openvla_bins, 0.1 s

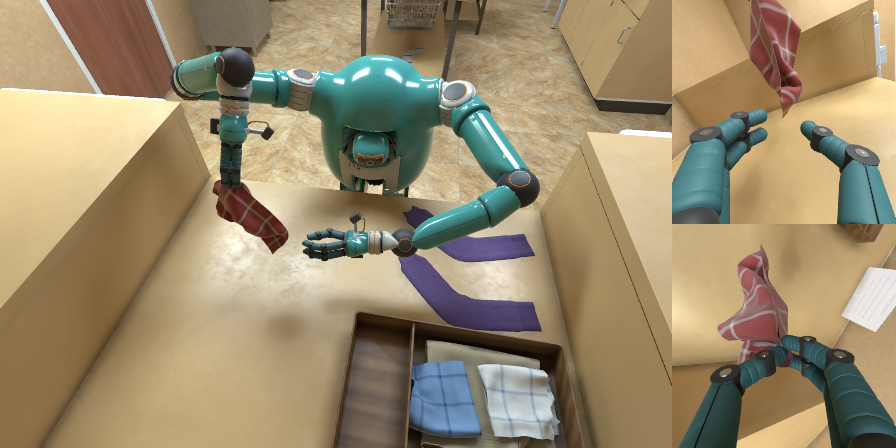R -231 -94 776, -14 92 38, 16 40 -90, 0, tips 0 -4 142, 12 5 145, -12 7 145. L -64 47 893, -99 0 12, 11 -43 90, 36, tips 0 27 145, 12 -26 146, -12 -26 146. Base. Camera 878, -5 -64 -77

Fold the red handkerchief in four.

128 128 128 128 128 128 0 128 128 128 128 128 128 128 128 128 126 131 127 116 132 134 73 128 128 128 128 128 128 128 128 128 128 128 128
